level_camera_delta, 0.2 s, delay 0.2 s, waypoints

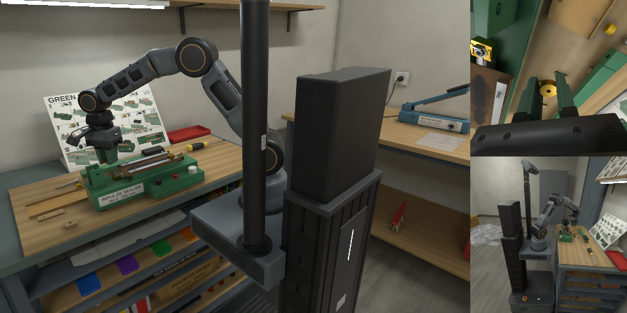R -412 357 843, 1 100 0, -96 1 27, 22. Base. Camera 467, -1 39 92, 100 2 0

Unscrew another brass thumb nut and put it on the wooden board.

R490576506500566501491 B500500500
